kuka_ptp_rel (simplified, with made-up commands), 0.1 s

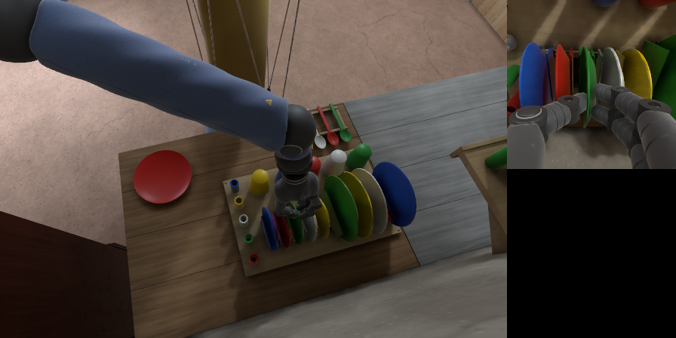R joints 94 31 -116 99 -55 -12 69, 835 -123 150, 26 9 -96, 5 99 11, 1, tips 0 -13 177, 15 11 178, -15 10 178. Torso joints 854. Base. Camera 983 -315 927, -37 14 -92, 33 94 1

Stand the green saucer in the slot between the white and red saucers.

GRIP(6.9)
SET_thumb({thumb_x 0.0, thumb_y -1.8, thumb_z 0.3})
SET_index({index_x 0.0, index_y 2.2, index_z 0.1})
SET_middle({middle_x 0.0, middle_y 2.2, middle_z 0.0})
